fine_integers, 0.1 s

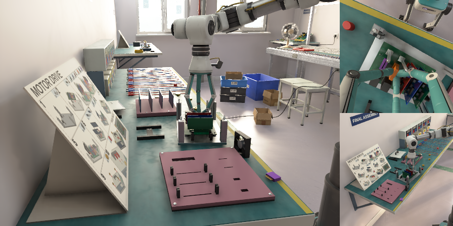R 502 -218 55, 2 6 -100, 29 95 7, 2, tips 0 -12 198, 3 3 198, -5 3 197. Base. Camera 852 605 361, -27 -91 -32, -96 29 -1
50177,-21818,5502,4658,30898,1030,196,0,-1228,19820,299,313,19768,-469,292,19722,0,0,0

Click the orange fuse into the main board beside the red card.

50103,-21870,4847,4642,30770,1903,4813,0,2262,18275,-2398,-2761,17574,2041,-2381,17926,-2,-20,1
